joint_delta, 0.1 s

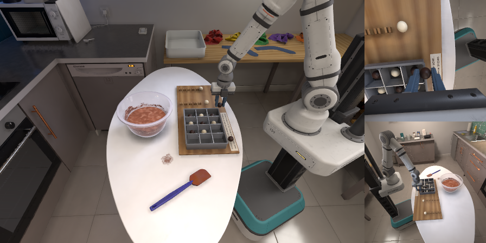R joints 50 21 132 -1 27 64, 303 -293 93, -1 0 -100, -91 41 0, 26. Torso joints 532. Base. Camera 818 307 688, -32 -65 -69, -90 44 1

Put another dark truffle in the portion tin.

R411500513505488584499 B500500500
